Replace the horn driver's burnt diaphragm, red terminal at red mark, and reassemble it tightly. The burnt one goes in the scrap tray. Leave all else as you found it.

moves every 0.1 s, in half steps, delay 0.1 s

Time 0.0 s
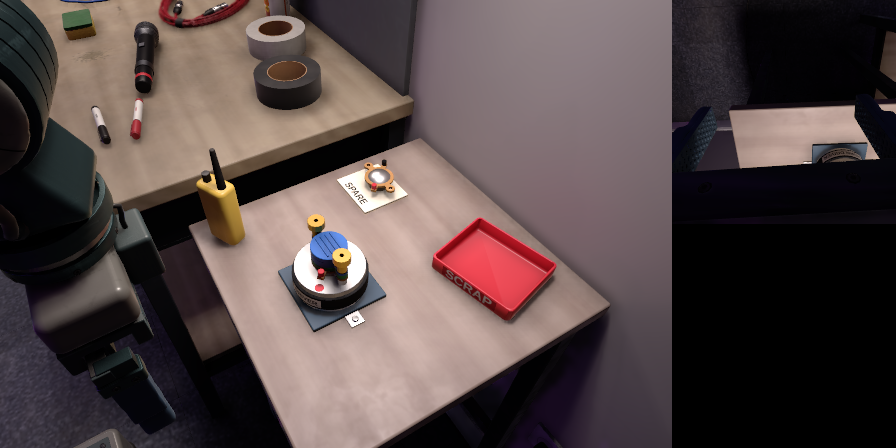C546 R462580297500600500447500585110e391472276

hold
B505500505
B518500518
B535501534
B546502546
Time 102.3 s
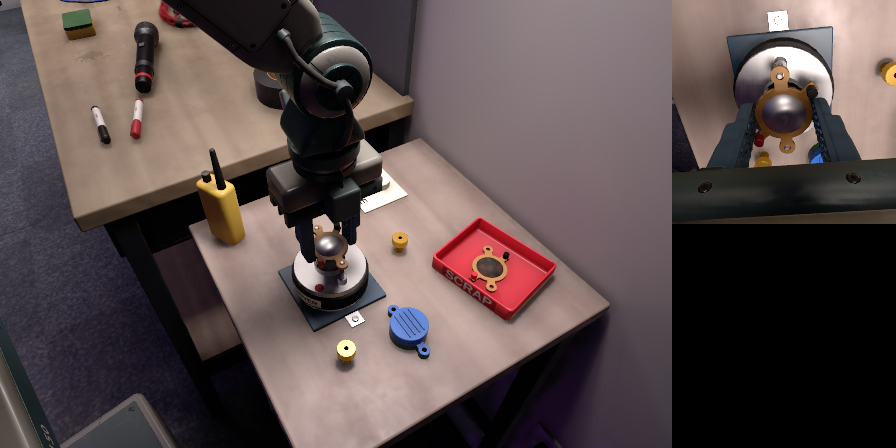C546 R497606345500600500587500549044e439487316

R500510500
R500512500
R500512500
R500510500
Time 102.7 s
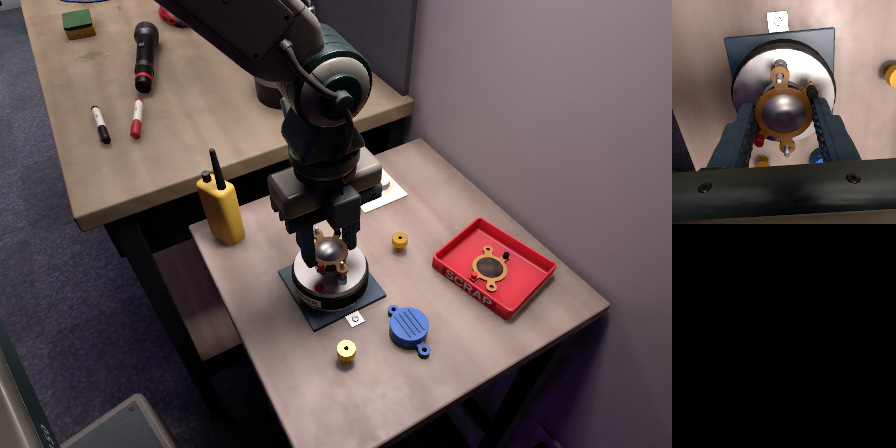C546 R497608345500600500587500549044e441488317

R500508500
R500510500
R500510500
R500510500
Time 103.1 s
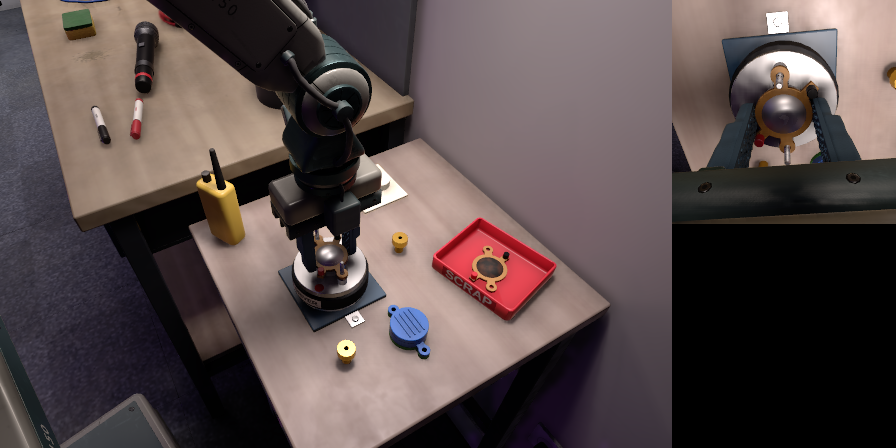C546 R497610345500600500587500549044e442489318

R500510500
R500500500
hold
hold
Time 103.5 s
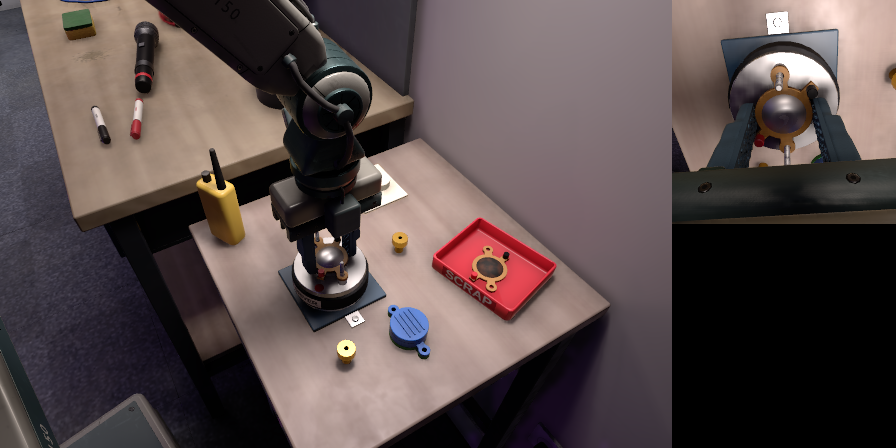C546 R497611345500600500587500549044e442489318

hold
hold
hold
R500500500500500500515
hold
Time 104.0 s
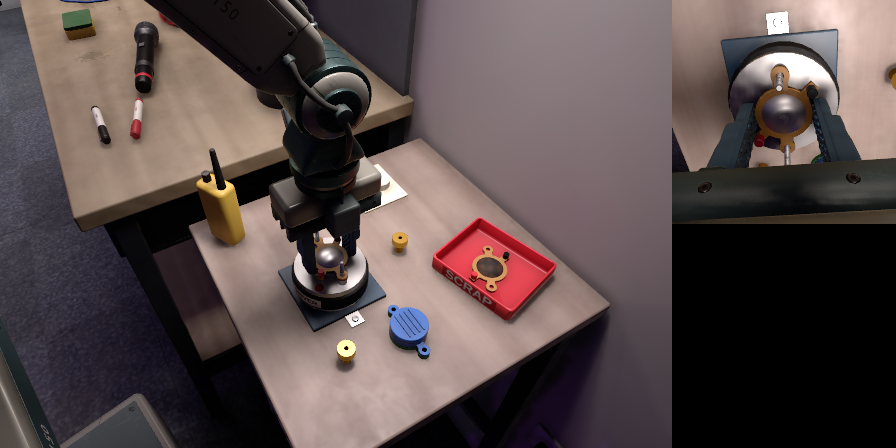C546 R497611345500600500587500549044e442489318

hold
hold
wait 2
R500484500
R502464498
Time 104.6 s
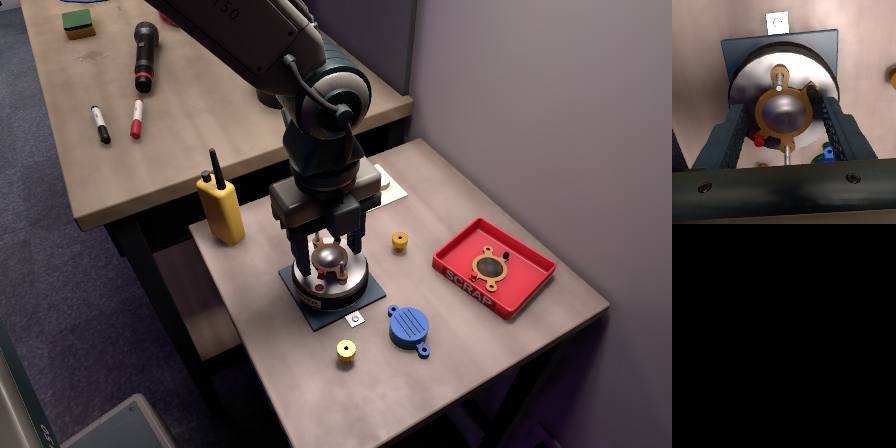C546 R497611345500600500587500549059e442489318

R509444493
R520440484
R545462465
R569492448
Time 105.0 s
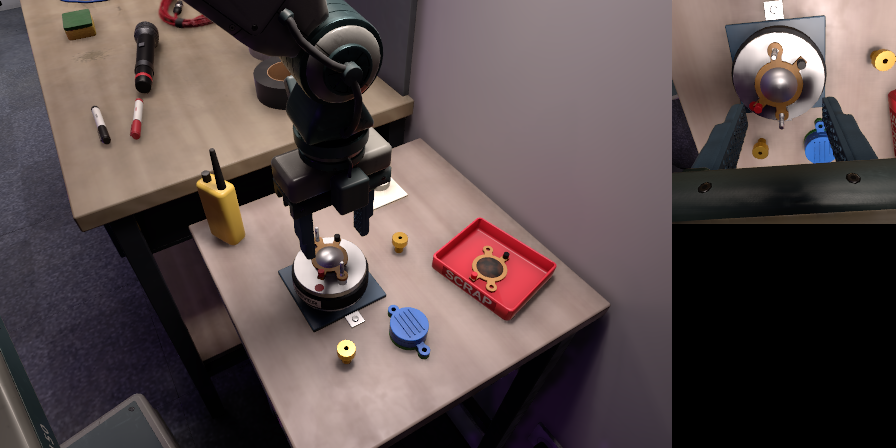C546 R500599343500600501587500549059e438485315

R580518441
R575532443
R560544453
R545552465
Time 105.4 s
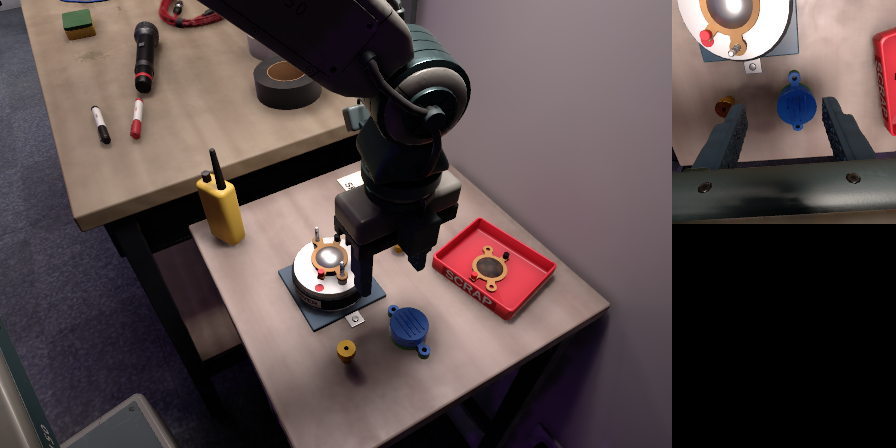C546 R516604330500600500587500549059e447490312

R524546483
R511534493
R502518500
R500506500
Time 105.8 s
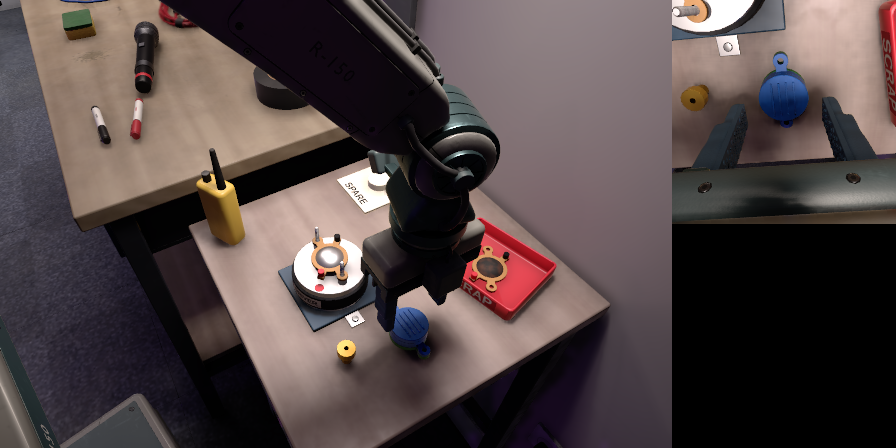C546 R520612327500600500587500549059e455496312

hold
hold
R500514500
R500528500
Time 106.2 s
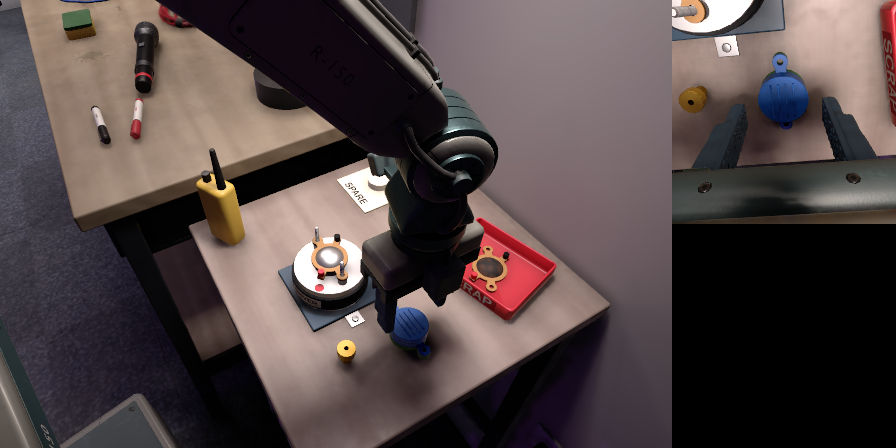C546 R520613327500600500587500549059e455496312

R500538500
R500536500
R498532500
R500522500
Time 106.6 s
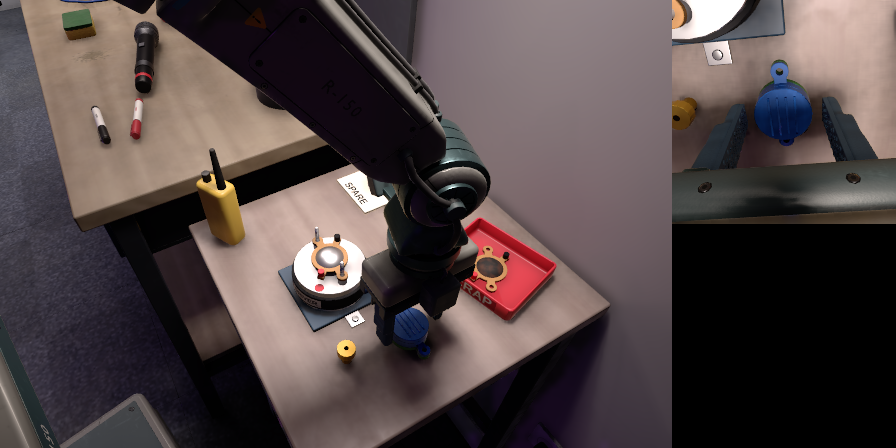C546 R520621327500600500587500549059e459500313

R500512500
hold
hold
hold
R500500500500500500491
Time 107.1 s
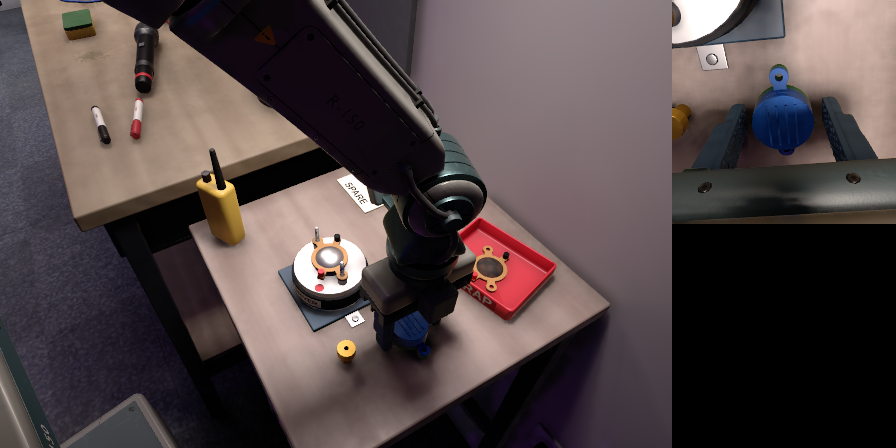C546 R520623327500600500587500549059e460501313

hold
R500500500500500500491
hold
R500498500500500500491
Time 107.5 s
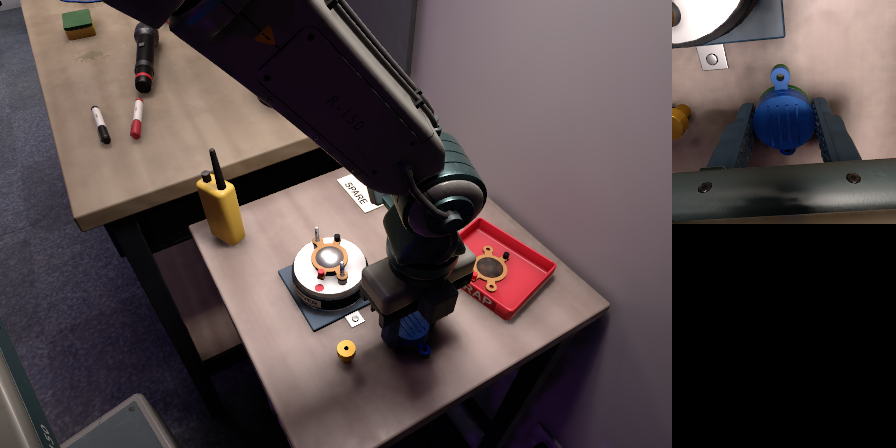C546 R520623327500600500587500549044e460501313

hold
hold
hold
R500488500
R498472500
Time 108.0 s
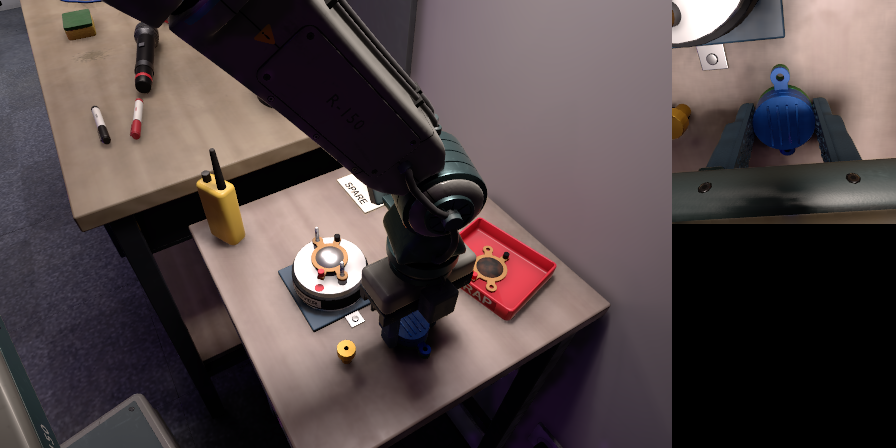C546 R520623327500600500587500549044e460501313

R496452502
R491436505
R480422516e453458490
R465418526e442454493
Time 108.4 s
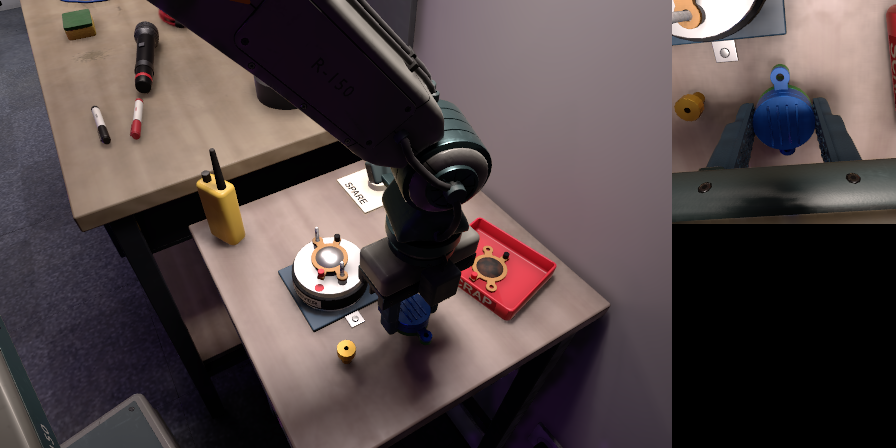C546 R519614327500600500587500549044e455496312

R447428540e438456499
R436444549498500500500
R429464554
R429480554
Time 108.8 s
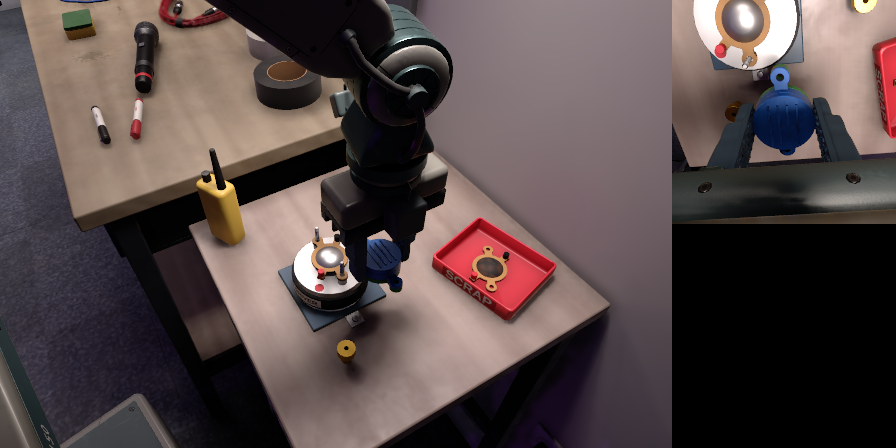C546 R509599335500600500587500549044e442487312

R445504542
R465522526
R482528512
R493524505
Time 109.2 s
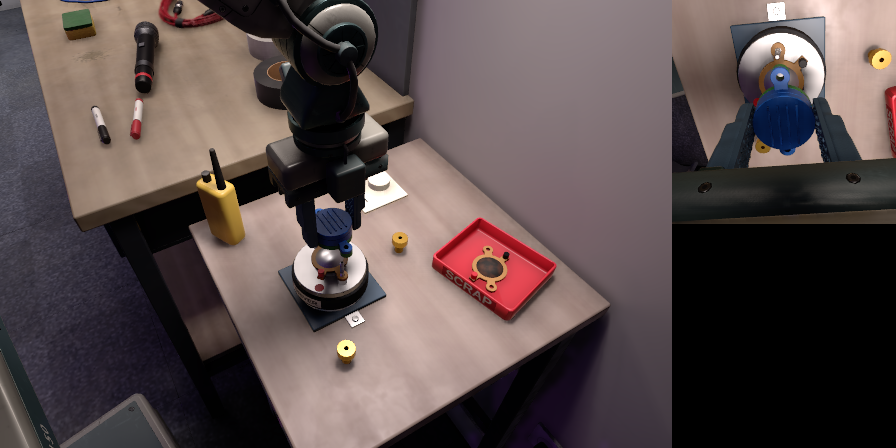C546 R498598344500600499587500549044e436484315

R500514500
hold
hold
hold
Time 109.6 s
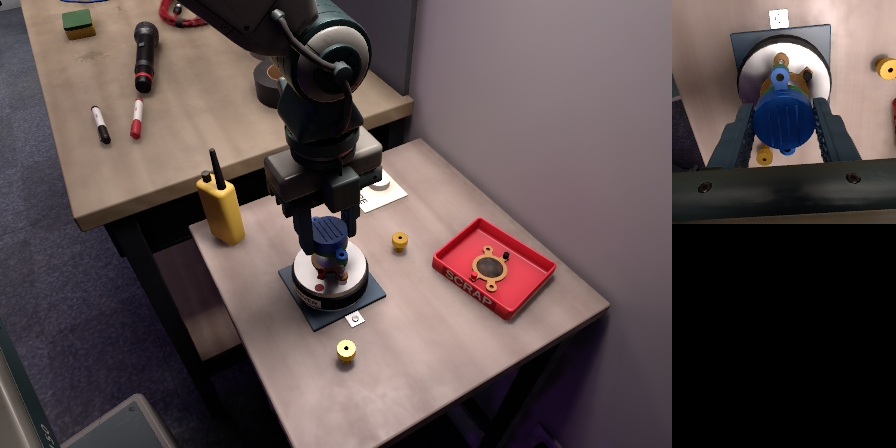C546 R497602345500600500587500549044e437485316

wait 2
R500498502
hold
R500500502
R500504500
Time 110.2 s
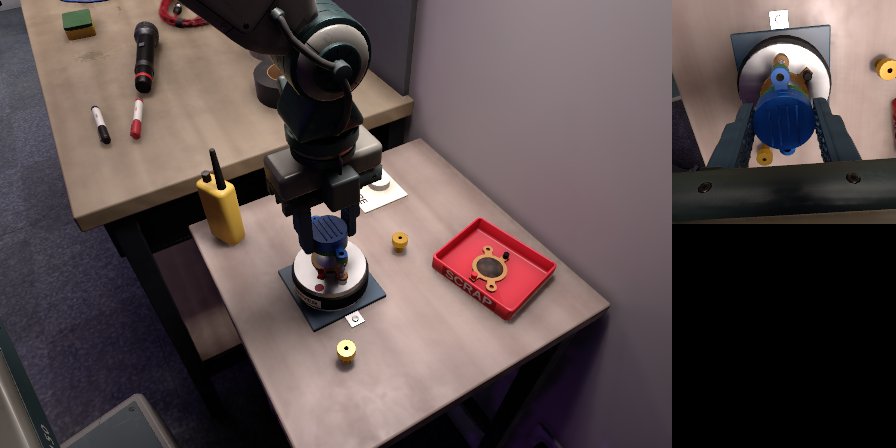C546 R497602345500600500587500549044e437485316

R500510500
R500512500
R500510500
R500510500
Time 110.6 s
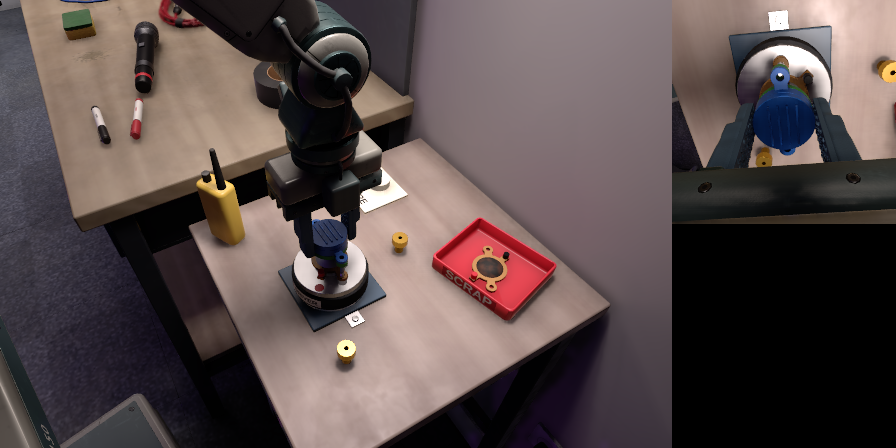C546 R497604345500600500587500549044e438486316

R500510500
R500512500
R500510498
R500510498
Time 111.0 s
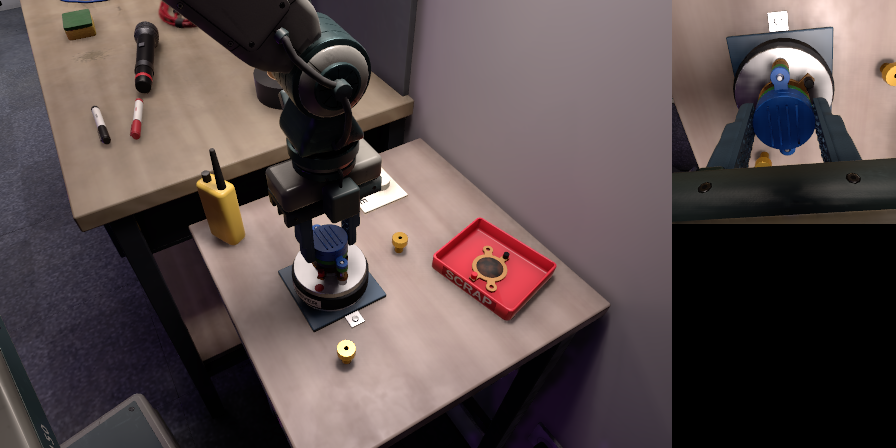C546 R497606345500600500587500549044e439487317

R500510500
R500512502
R500512500
R500510500
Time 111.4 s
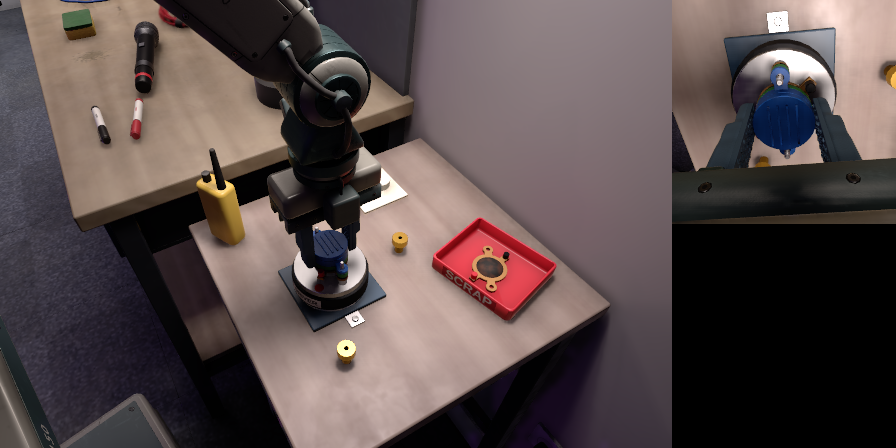C546 R497608345500600500587500549044e440488318

R500510500
hold
R500500500
hold
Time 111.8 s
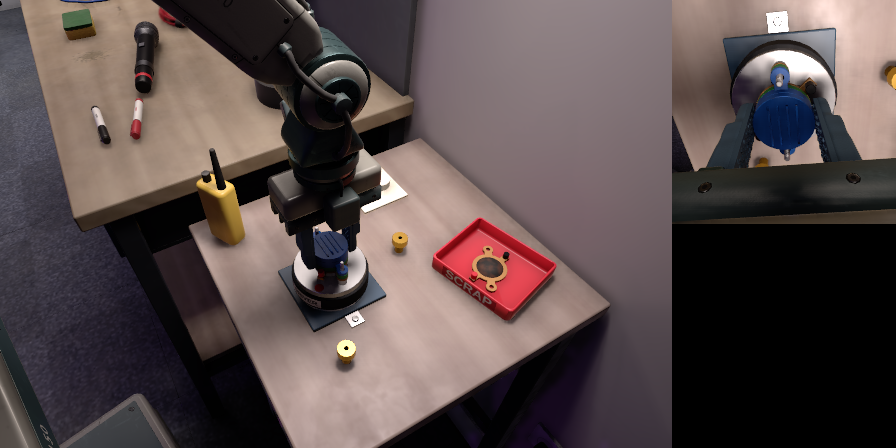C546 R497609345500600500587500549044e441488318

hold
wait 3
R500500500500500500515
hold
hold
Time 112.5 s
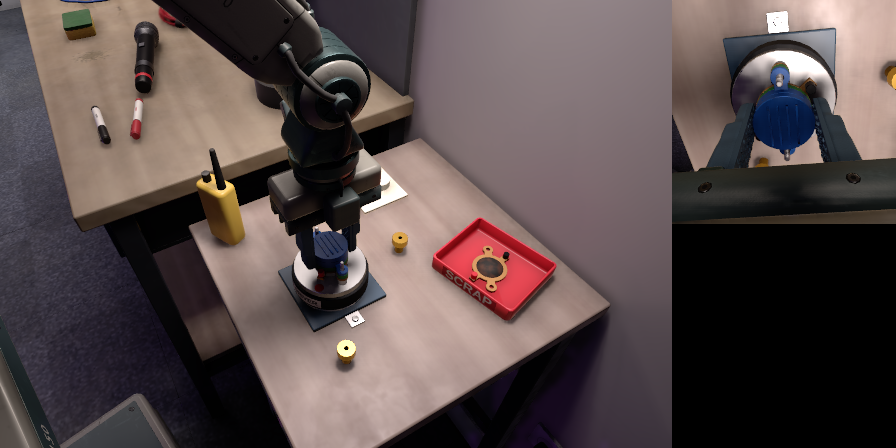C546 R497609345500600500587500549056e440488318

hold
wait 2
R500482500
R502462500502494500500
R509450505502472500500
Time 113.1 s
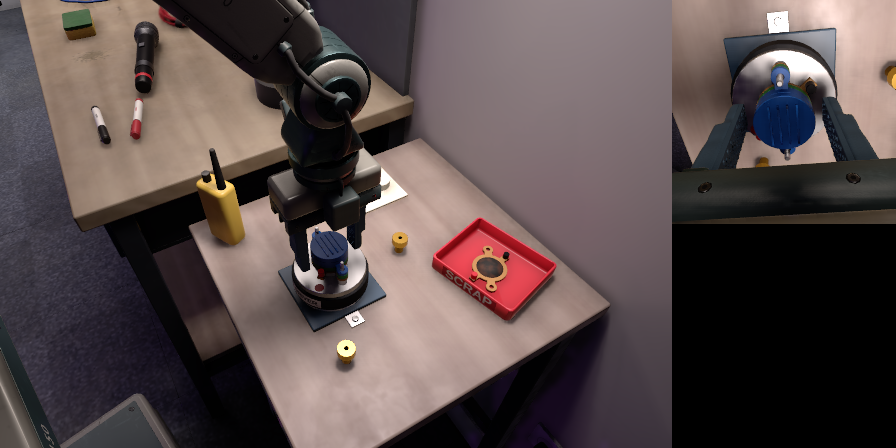C546 R497607345500600500587500549059e440487318

R521452513500446500500
R532470520500420500500
R536488522500406500500
R539502525500400500500
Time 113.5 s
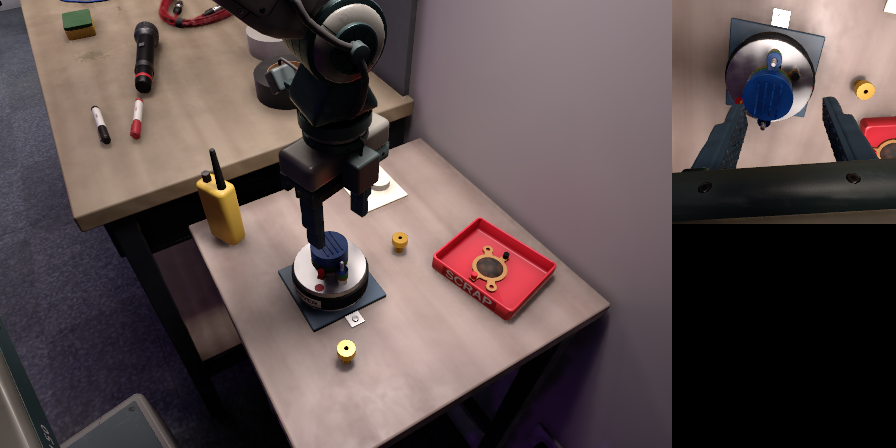C546 R501598348500600500564500577059e439486314

R539506525500398498500
R539510525500398500500
R537512525500398500500
R537516525500398500500
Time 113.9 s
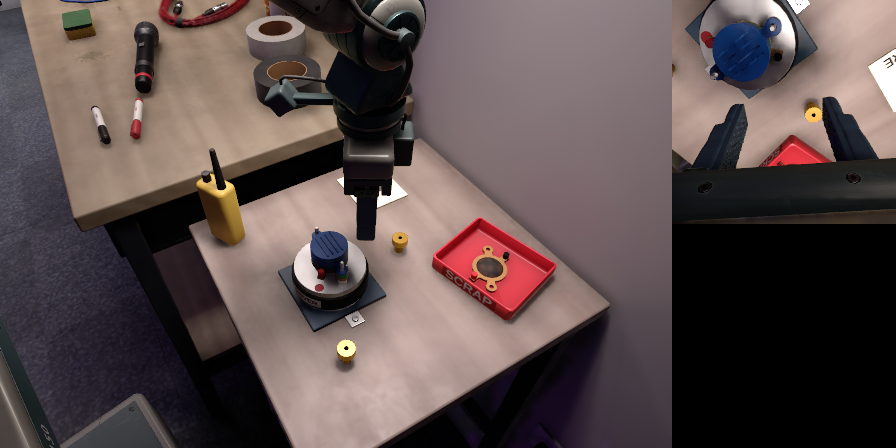C546 R509599353500600500495500600059e448491313

R538522523500398498500
R538532523500406498500e552540488
R532540520502418500500e550544490
R521540513502446500500e536536498
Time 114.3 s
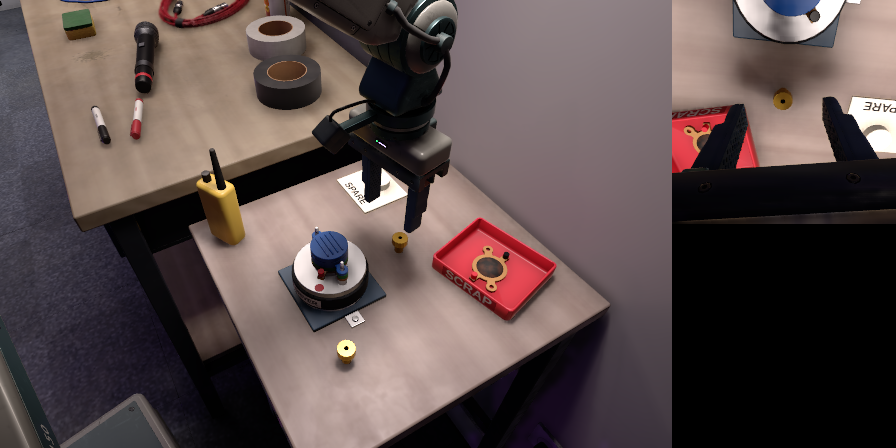C546 R517604358500600500429500571059e458499312

R509536507500474500500e520522502
R502520502
hold
R500500498500500498500
